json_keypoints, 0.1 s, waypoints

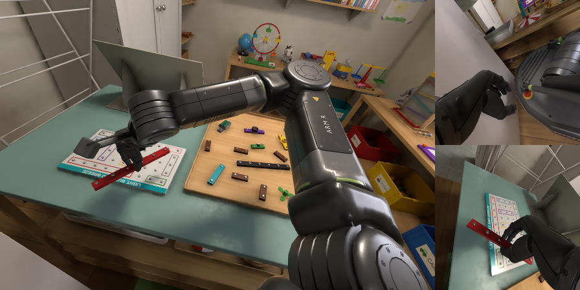R 493 -166 872, 0 0 -100, 100 3 0, 15, tips 15 30 124, 23 60 125, 6 60 125, -10 43 56, -22 42 51. L 23 255 439, 5 -17 -99, -84 53 -13, 31, tips 15 -23 124, 21 -70 126, 4 -70 125, -12 -71 122, -28 -73 109. Base. Head -45 34. Camera 151 -63 1247, 47 -59 -66, -69 -71 14
{"right": {"points": [492.7, -165.6, 992.1, 475.7, -166.3, 872.1, 510.2, -165.4, 872.2], "thumb": [14.9, 30.5, 124.0], "index": [23.2, 60.0, 125.0], "middle": [6.4, 60.0, 125.1], "ring": [-9.8, 42.9, 56.1], "little": [-21.9, 42.2, 50.9]}, "left": {"points": [17.3, 274.9, 557.6, 1.5, 268.6, 436.0, 44.5, 241.5, 442.6], "thumb": [15.2, -23.5, 124.4], "index": [20.9, -69.6, 125.6], "middle": [4.1, -69.7, 125.4], "ring": [-12.4, -70.5, 121.6], "little": [-27.8, -72.6, 109.2]}, "base": [0.0, 0.0, 0.000], "head": [-0.785, 0.594]}

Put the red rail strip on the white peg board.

{"right": {"points": [552.0, -142.5, 975.0, 542.3, -138.7, 855.1, 561.5, -146.0, 855.0], "thumb": [17.2, 52.5, 116.8], "index": [21.5, 48.5, 121.0], "middle": [5.8, 50.3, 120.8], "ring": [-10.0, 42.3, 56.0], "little": [-21.4, 41.8, 51.2]}, "left": {"points": [18.1, 276.5, 557.1, 2.4, 269.1, 435.7, 45.0, 242.0, 442.5], "thumb": [15.3, -23.2, 124.5], "index": [20.9, -69.8, 125.6], "middle": [4.1, -69.9, 125.4], "little": [-27.6, -73.1, 109.1]}, "base": [-0.8, 0.6, 0.000], "head": [-0.777, 0.591]}
